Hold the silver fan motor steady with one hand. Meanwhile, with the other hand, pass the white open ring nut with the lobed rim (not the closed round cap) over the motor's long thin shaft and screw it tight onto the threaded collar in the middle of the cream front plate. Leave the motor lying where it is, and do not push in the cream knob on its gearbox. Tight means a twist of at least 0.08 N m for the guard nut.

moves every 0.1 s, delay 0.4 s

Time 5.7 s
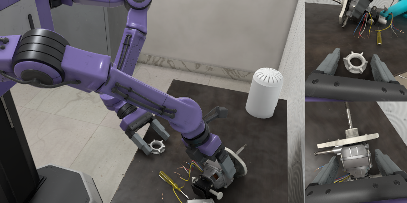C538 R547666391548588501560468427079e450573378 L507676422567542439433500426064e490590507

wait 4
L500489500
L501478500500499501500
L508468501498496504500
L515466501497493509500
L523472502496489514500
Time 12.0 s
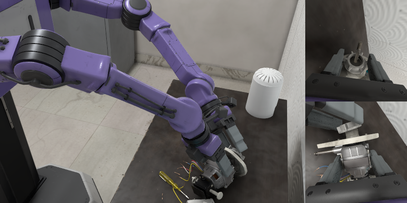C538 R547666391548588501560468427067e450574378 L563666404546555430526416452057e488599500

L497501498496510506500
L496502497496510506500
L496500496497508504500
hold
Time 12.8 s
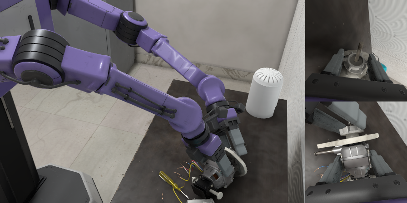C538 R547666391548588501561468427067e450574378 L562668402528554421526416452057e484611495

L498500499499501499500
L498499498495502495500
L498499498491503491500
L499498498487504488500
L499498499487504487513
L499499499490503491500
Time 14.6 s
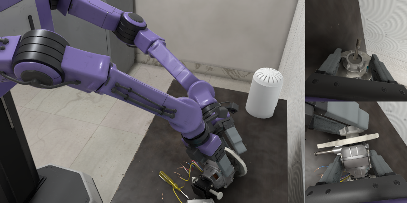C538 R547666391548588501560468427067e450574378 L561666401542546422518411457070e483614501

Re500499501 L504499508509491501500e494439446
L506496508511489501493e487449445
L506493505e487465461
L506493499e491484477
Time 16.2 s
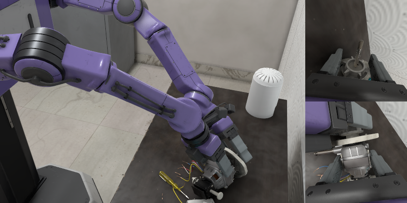C538 R547666391549587501560467427067e450573379 L565670399554559440530420448065e486589479

L506494490
L510502487
L513507486
R499500502 L512509488
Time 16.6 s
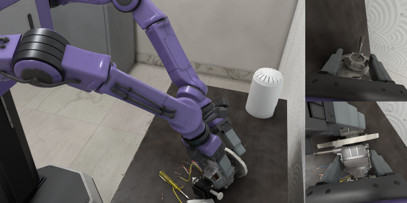C538 R547666391548588501560468427067e450573378 L561667403554559440530420448063e486578478

L507513498
L500513505
L493507510
L488498512
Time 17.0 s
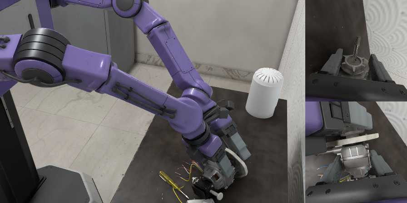C538 R547666391548588501560468426067e450573378 L564668399554560441531421447064e486583478

L485493513
L486491513
L492489506
L499489497
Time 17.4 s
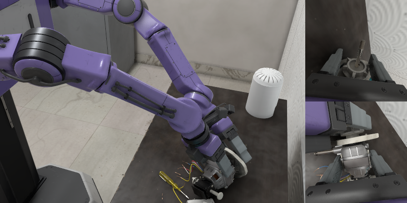C538 R547666391548588501561468427067e450573379 L564670399554559440530420448065e486589479

L507494490
L510502487
L513509487
L513510489
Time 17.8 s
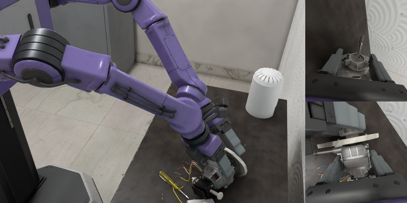C538 R547666391548588501561468427067e450573378 L561667402554559440530420448063e486578478

L509509494
L504506500
L501504503
hold
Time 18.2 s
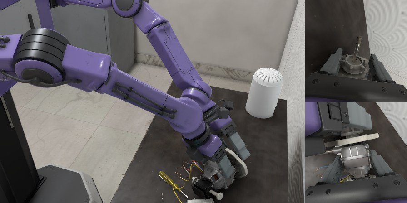C538 R547666391548588501559468426067e450573378 L564668399553560441531421447065e486583478

L499502501
hold
hold
L499500501
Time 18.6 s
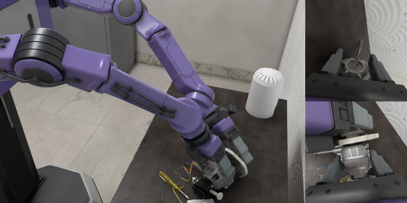C538 R547666391548588501560468426067e450573379 L565670398554559440530420448063e485590479

L498503503
L496505504
L493502507
L489497510
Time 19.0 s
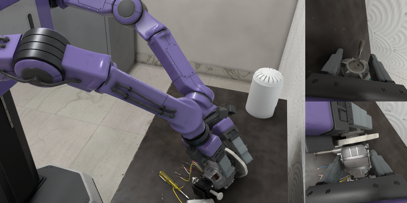C538 R547666391548588501560468426067e450573379 L565671398554559440530420448063e485590479

L486494512
L486491512501500500500
L492488506
L498487498
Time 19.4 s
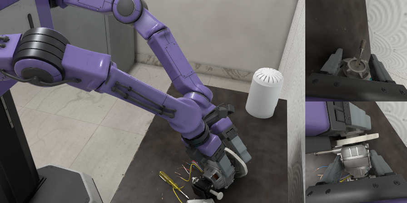C538 R547666391549587501560467427067e450573379 L565671399554559440530420448065e486589479

L507492490
L511501487
L513508487
L513510489
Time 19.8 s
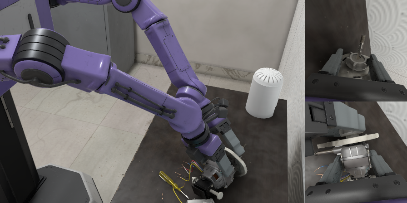C538 R547666391548588502561468427067e450573378 L560667402554559440530420448063e486578478

R500500501 L507512497
L500514505
L493508509
L489499511
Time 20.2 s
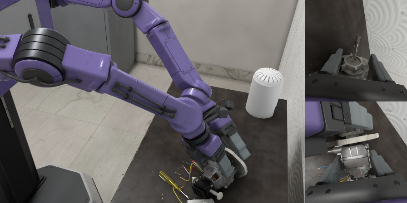C538 R547666391548588501560469426067e450573378 L563667399554560441530421447064e485583477

L486494513
R500500500 L487491512
L492488506
L499487498
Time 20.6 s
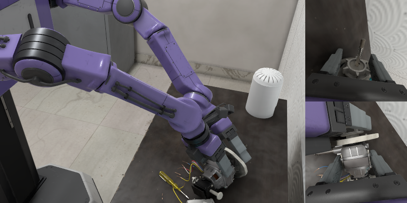C538 R547666391548588501560468426067e450573379 L564670399554559440530420448064e485588478

L506493490
L511501487
L512509487
R500500501 L513511489
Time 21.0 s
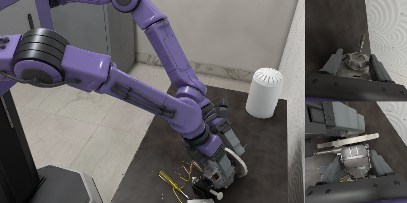C538 R547666391548588501560468427067e450573378 L560667402554559440530420448063e485578478

L507513497
L500513504
L492507510
L488500512
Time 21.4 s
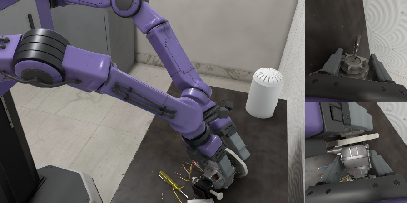C538 R547666391548588501560469426067e450573378 L564668399554560441530421447064e485582477

L485496514
L486493512
L493488505
L499487498
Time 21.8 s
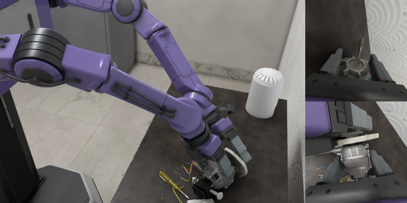C538 R547666391548588501560467427067e450573379 L564670399555559440530420448065e485588478

L506493491
L511501488
L512509488
L512511489
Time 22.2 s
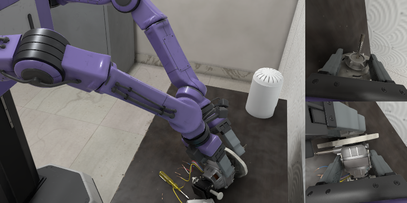C538 R547666391548588501560468427067e450573378 L560667402554559440530420448063e485578477

L507513497
L501514504
L493508510
L488500512
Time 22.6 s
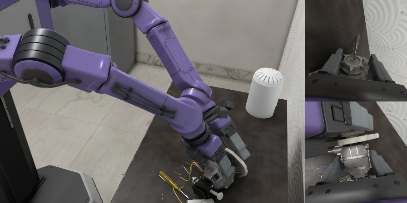C538 R547666391548588501560468426067e450573378 L563668398554560441530421447064e485582477

L485496514
L485494513
L492489505
L500486496
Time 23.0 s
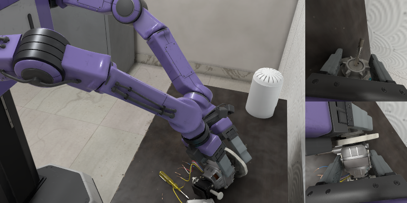C538 R547666391548588501560467427067e450573379 L564670399555559440529420448065e485588478

L509494489
L514505486
L514512488
L510512493
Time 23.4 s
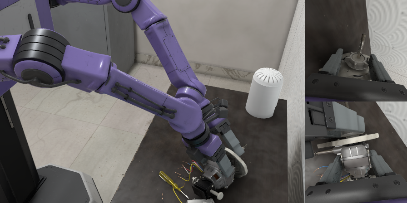C538 R547666391548588501560468427067e450573378 L560667402554559440530420448063e485578477

L505509499
hold
hold
L500500500
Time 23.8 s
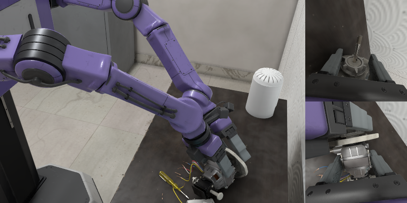C538 R547666391548588501560468426067e450573378 L564669398554560441530421447063e485584477

R499500501
hold
L499501501
L497505503
L494504505
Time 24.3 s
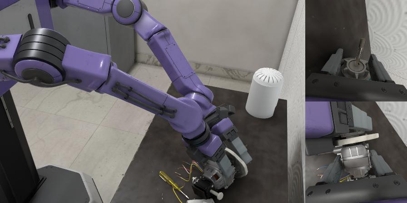C538 R547666391548588501560468427067e450573379 L565671398554559441530420448063e485589478

L491498508
L487494511
L486490513
L488489510
L495487503
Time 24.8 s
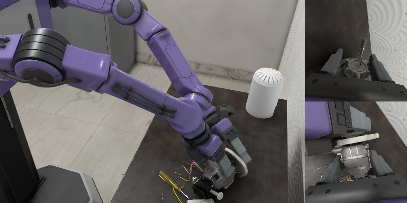C538 R547666391548588501560468427067e450573379 L564671399554559440530420448064e485589478

L502491495
L509497489
L512505487
L514509487
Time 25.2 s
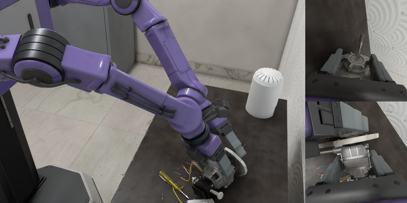C538 R547666391548588501561468428067e450573378 L560668401555558440530420449065e485579477

L511512493
R499500503 L505514500
L497509506
L490502510
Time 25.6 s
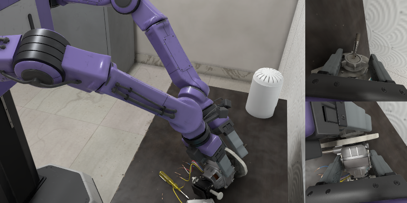C538 R547666391548588501560469427067e450573378 L562667399554560441530421447064e485581477

R499500502 L487495512
R499500501 L485492513
L489489509
L495486502
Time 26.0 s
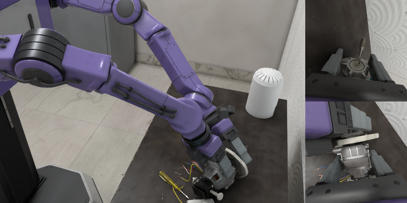C538 R547666390548588501559468426067e450573379 L565671398554560441530420447063e485589478

L503489494
L509496489
L512506488
L513509487
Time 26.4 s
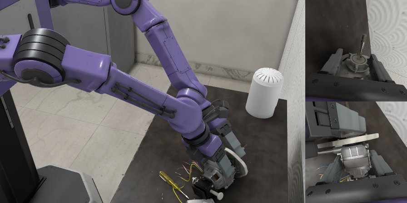C538 R547666391548588501560468427067e450573378 L560668402555559440530420448063e485579477

R499500502 L510511492
L503514501
L496511508
L490505511
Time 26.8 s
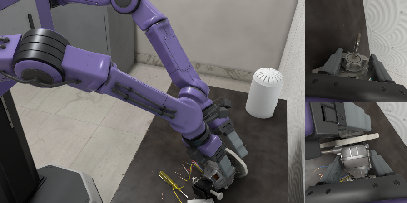C538 R547666391548588501560468427067e450573378 L562667399554560441530421447064e485581477

L487496513
L486492513
L489489509
R500500500 L495487502
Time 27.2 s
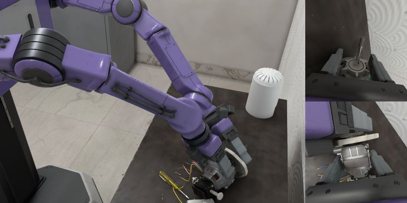C538 R547666391548588501560468427067e450573379 L564671398554559440530420448064e485588477

L503489494
L509496490
L512505488
L513510488
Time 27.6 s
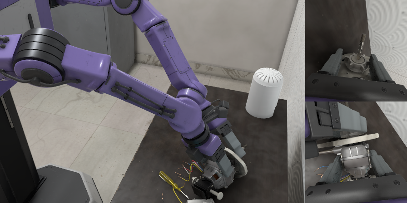C538 R547666391548588501560468427067e450573378 L561668401555559440530420448064e485579477

L511513493
R499500502 L504514501
L497511508
L490504511
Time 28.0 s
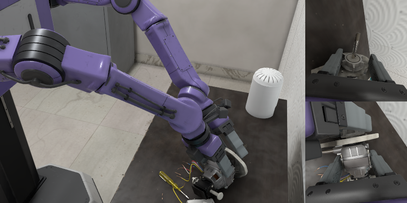C538 R547666391548588502560468427067e450573378 L562667399554560441530420448064e485581477

L486498513
R500500500 L484495514
L488491510
L496486502
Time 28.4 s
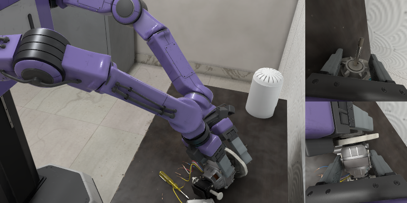C538 R547666391548588501560468427067e450573379 L565670398554559441530420448064e485588478

L504490493
L512499486
L514509486
L512512490
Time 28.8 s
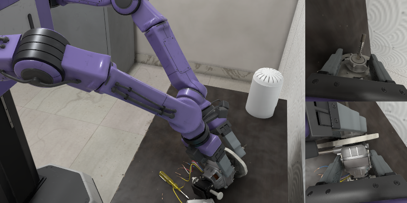C538 R547666391548588501560468427067e450573378 L560668401555559440530420448064e485579477

R499500502 L507511497
hold
L501505501
hold
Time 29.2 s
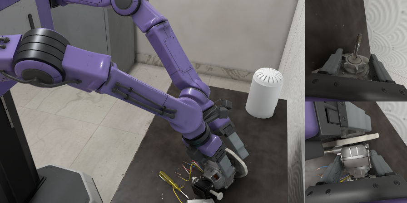C538 R547666391548588501560469426067e450573378 L563668399554560441530421447064e485583477

hold
hold
L498503503
R499500501 L496505505
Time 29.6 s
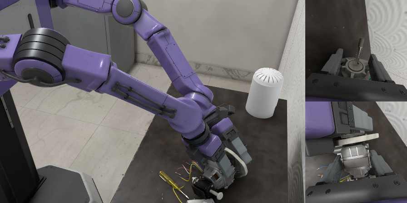C538 R547666391548588501560468427067e450573378 L565670398554559441530420448063e485589477

L493501508
L489497510
L486493513
L485491513e499467496
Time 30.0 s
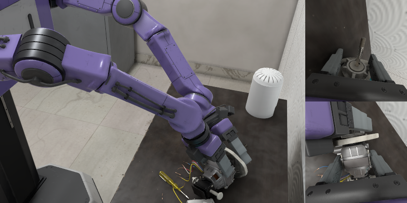C538 R547666391548588501560468427067e450573378 L564671398554559440530420448064e485589478

L491489507
L499488498
R500500500 L507492490
L511501487
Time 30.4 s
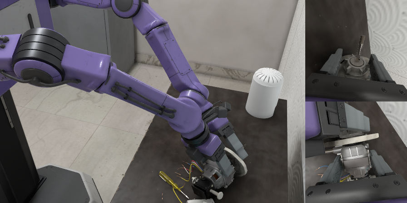C538 R547666391548588501561468427067e450573378 L561669401555558440530419449065e485583477

L513508487
L514510488
L509512496
L502513503
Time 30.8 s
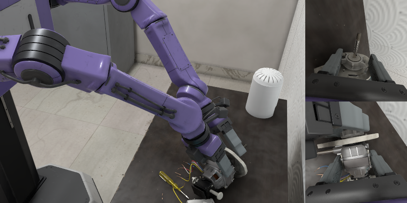C538 R547666391548588501560468426067e450573378 L561666401554560441530420448064e485577476

L494507509
L489500511
L486492513
L486490514500500500506
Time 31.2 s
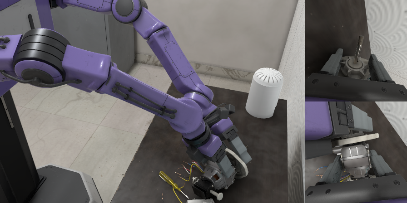C538 R547666390548588500559468426067e450573378 L564670397554560441530421447063e485587477

R500500500 L491490509
L496491503
L501493498
R500500500500501500500 L501496498
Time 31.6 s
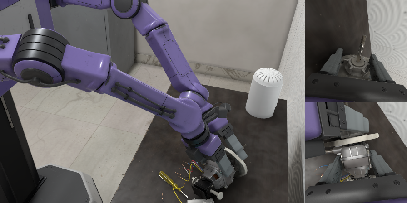C538 R547666391548588501561468428067e450573378 L561669400554559440530420448064e485583476

hold
hold
hold
hold
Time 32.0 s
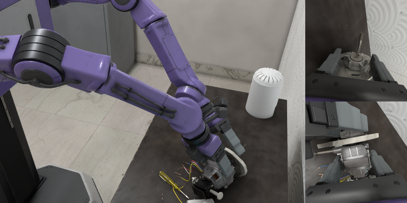C538 R547666391548588502561468427067e450573378 L560667402554559440530420448070e485577476

hold
L502503498502499502500
L504506497504499504492
L504506496504499504500
hold
L501501500501499501492
hold
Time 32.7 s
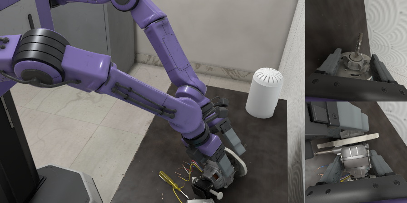C538 R547666391548588501560468427067e450573378 L560667402554559441530420448070e485577477

L500500500500500500492
hold
L500500500500500500492
hold
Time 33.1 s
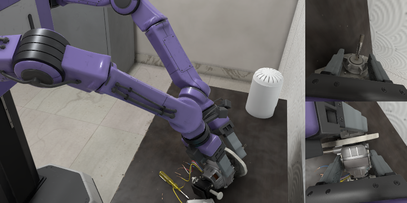C538 R547666391548588501560468427067e450573378 L561668401553563443534423445057e485580476

hold
hold
L500500500498500499500
L500499500497501497500
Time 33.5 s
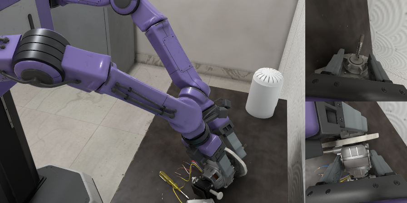C538 R547666391548588501560468427067e450573378 L561668401553563443534423445057e485580476

L500499500495501495500
L500499500494501494500
hold
hold
L500500500499501499500
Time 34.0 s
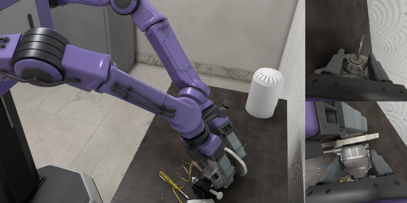C538 R547666391548588501560467427067e450573378 L561668401553562442532422446057e485580476

hold
hold
hold
R500500500501500500519 L500500500499500499521
